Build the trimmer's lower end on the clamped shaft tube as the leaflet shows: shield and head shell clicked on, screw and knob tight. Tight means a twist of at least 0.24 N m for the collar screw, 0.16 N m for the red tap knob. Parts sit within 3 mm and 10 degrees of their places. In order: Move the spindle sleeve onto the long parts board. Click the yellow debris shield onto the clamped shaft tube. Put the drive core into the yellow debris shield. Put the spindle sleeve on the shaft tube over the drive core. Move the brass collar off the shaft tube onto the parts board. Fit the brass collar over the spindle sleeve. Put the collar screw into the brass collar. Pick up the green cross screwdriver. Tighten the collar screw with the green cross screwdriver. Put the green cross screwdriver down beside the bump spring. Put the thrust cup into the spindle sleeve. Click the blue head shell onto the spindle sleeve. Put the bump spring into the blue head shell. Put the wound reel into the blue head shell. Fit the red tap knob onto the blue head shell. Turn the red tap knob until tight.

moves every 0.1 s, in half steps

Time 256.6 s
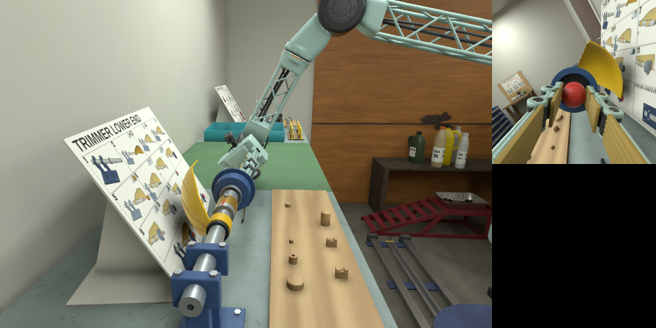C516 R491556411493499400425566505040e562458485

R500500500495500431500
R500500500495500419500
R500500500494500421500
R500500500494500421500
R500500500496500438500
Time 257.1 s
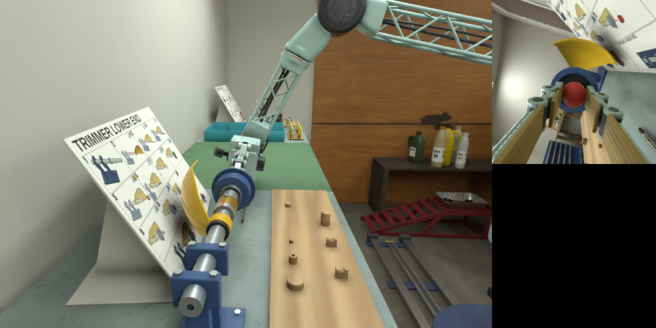C516 R491556411493499400490599500040e562458485

R500500500496500461500
R500502500498500471500
R500502500499500474500
R500500500499500474500
R500500500499500474500
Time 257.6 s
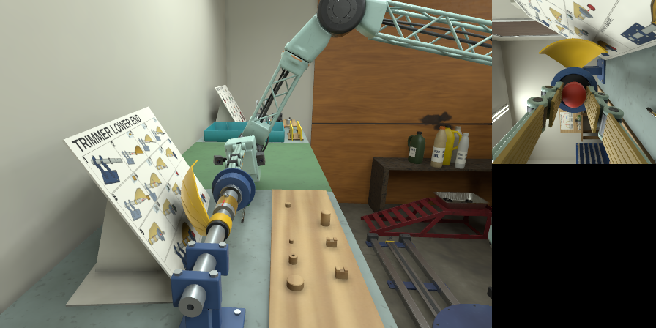C516 R491556411493499400516599498040e562458485

R500500500499500474500
R500500500499500474500
R500500500499500474500
R500500500499500474500
R500500500499500474500
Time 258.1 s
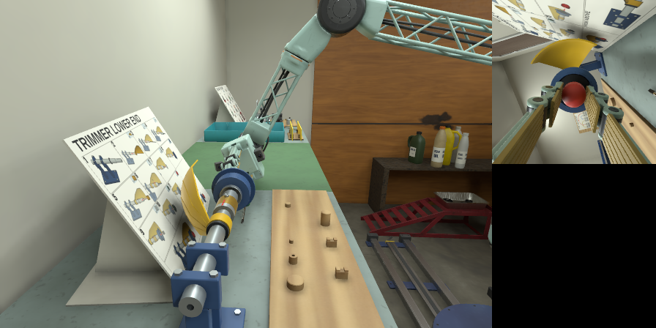C516 R491556411493499400542590496040e562458485

R500500500499500474500
R500500500499500474500
R500500500499500474500
R500500500499500474500
R500502500499500469500
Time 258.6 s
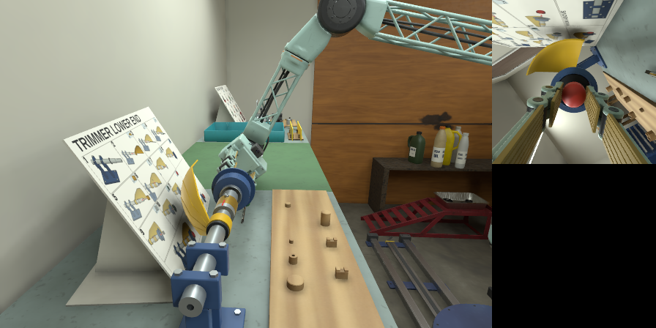C516 R491556411492499400564576494040e562458485

R500500500500500504500
hold
hold
hold
hold
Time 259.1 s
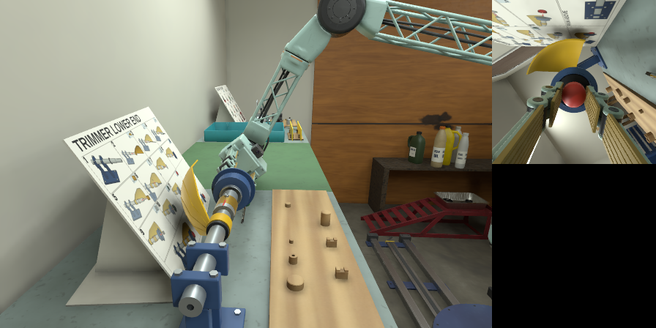C516 R491556411492499400560580494040e562458485

R501500498500500488500
R499500497498500478500
R499500497498500476500
R499500497499500474500
R501500498499500474500
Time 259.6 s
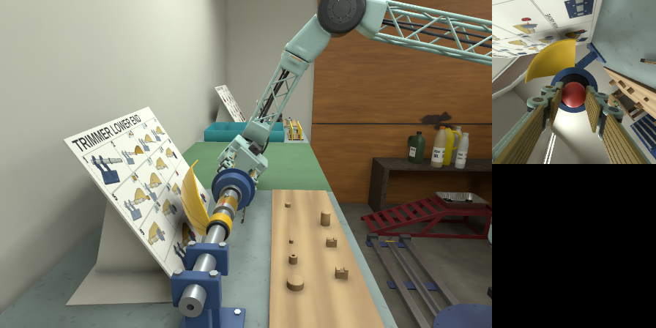C516 R491556411492499400575565493040e562458485

R501500498499500474500
R499500497499500474500
R499500497499498474500
R499500497498498476500
R501500498498500476500
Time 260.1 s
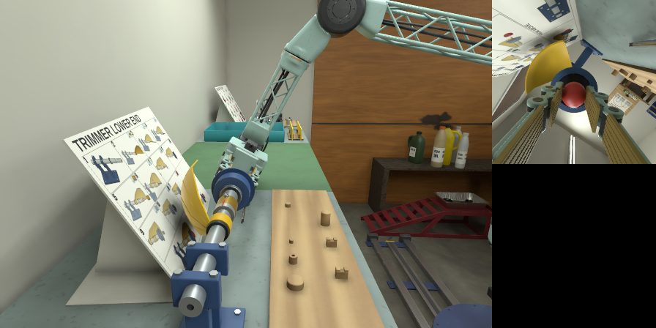C516 R491556411493498400589545493040e561458485

R501500498499500481500
R501500498500500488500
R499500497500500491500
R499500497500500491500
R499500497499498493500
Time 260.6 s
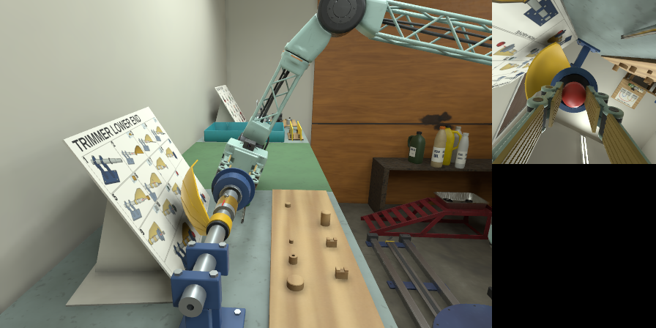C516 R491556411492499400594534493040e562458485

R501500498499500490500
R501500498498500483500
R501500498498500478500
R499500497498498476500
R499500497498498476500
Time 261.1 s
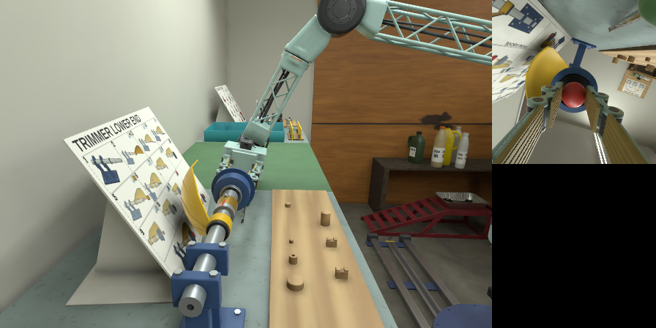C516 R491556411492498400598519492040e561458485

R499500497499500486500
R501500498500500496500
hold
hold
R499500497498498467500
R499500497494498433500
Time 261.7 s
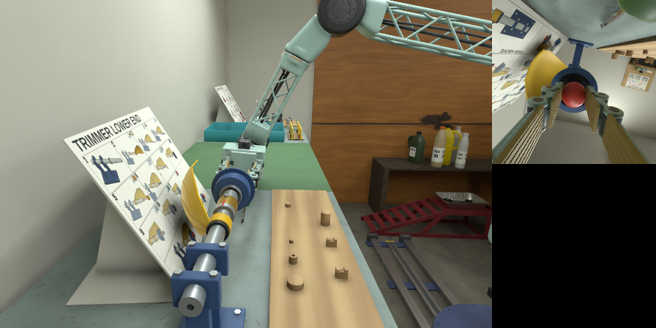C516 R491556411492498400599509492040e561458485

R501500498493498423500
R501500498493498423500
R501500498493498423500
R501498498493498423500
R499500497493498423500
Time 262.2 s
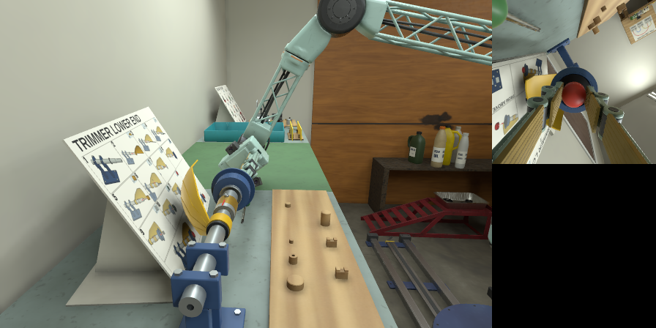C516 R491556411492498400574433495040e562458485

R499500497493498423500
R499500497493498423500
R499500497493498423500
R499500497493498423500
R499500497493498423500
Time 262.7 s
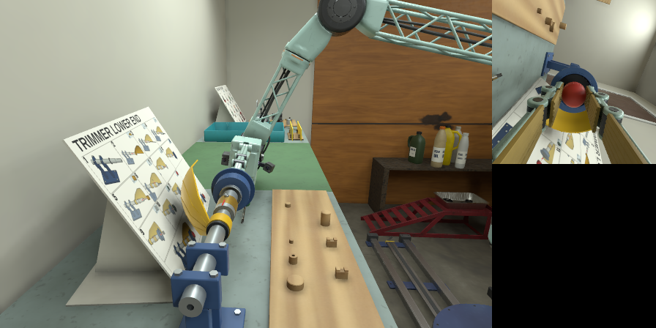C516 R491556411492499400507400500040e562457485

R499500497492498424500
R499500497491498422500
R499500497491498422500
R499500497491500422500
R503500499502500522500
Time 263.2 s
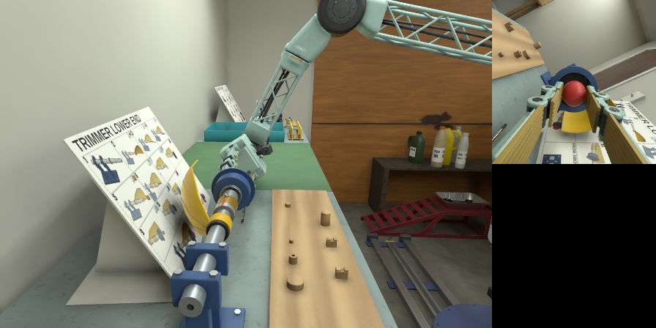C516 R491556411492498400439421506041e562458485

hold
hold
hold
hold
R501500498500498491500
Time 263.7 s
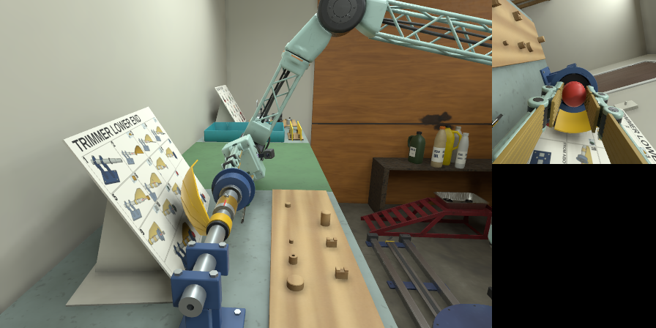C516 R491556411492498400460409505040e562458485

R501500498500498479500
R501500498499498474500
R501500498499498474500
R501500498498498476500
R501500498498498476500
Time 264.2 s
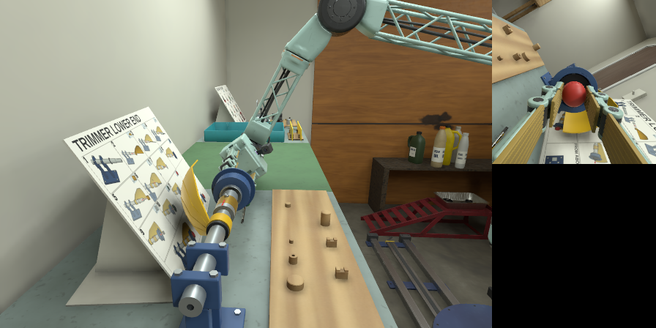C516 R491556411492499400441420506040e562458485

R501500498499498474500
R501500498499498474500
R500500500500500504500
hold
hold
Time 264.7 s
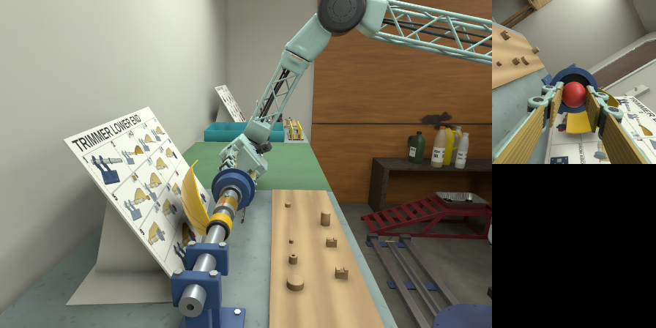C516 R491556411492499400437423506040e562458485

hold
hold
R500500500500500500516
hold
hold
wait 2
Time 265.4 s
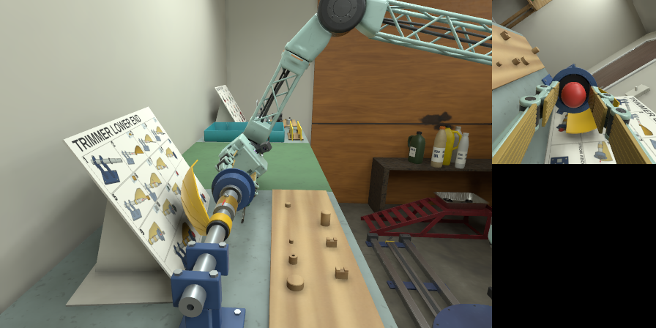C516 R491556411492499400436423506056e562458485

hold
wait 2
R502500524
R506498547503500499500
R515482552515500497500
R525464541529500498500
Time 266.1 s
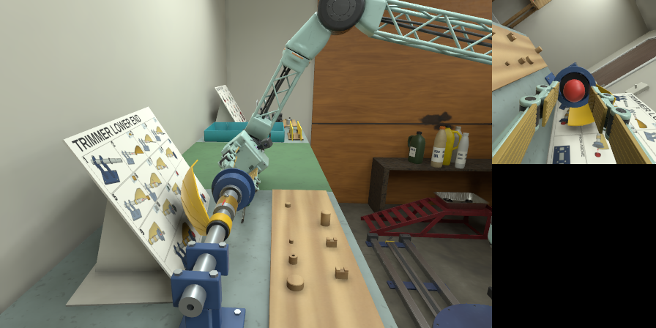C516 R493555419492503400436424503056e564453490

R529454535538500498509
R526456528543498497500
R528456520543496497518
R527456517539496496500
R525458516531498497500
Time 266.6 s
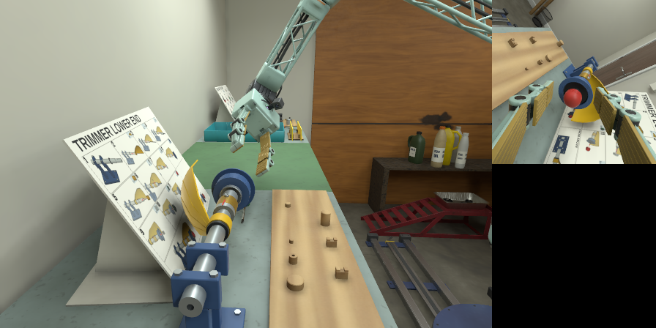C516 R500543426491533406434427481076e579419490

R516470512522498498500
R507486504
hold
hold
hold
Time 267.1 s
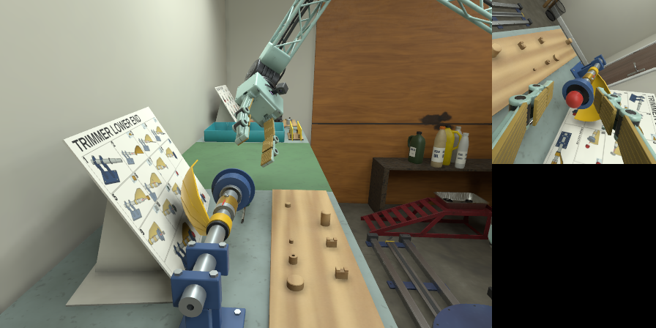C516 R503538428492545411434431471076e584411488

hold
hold
hold
hold
hold
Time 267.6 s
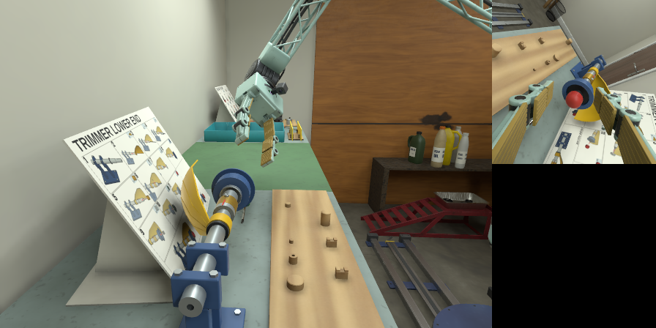C516 R503539428492545411434431471076e584411488

hold
hold
hold
hold
hold
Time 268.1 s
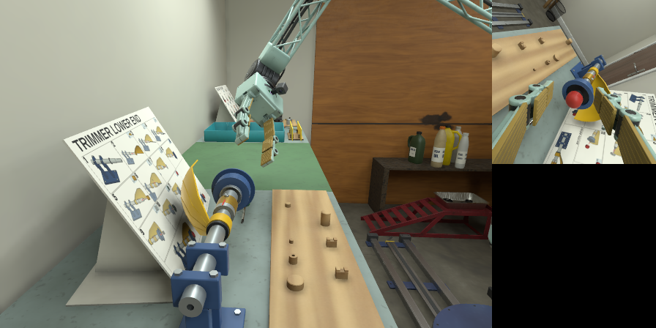C516 R503539428492545411434431471076e584411488

done
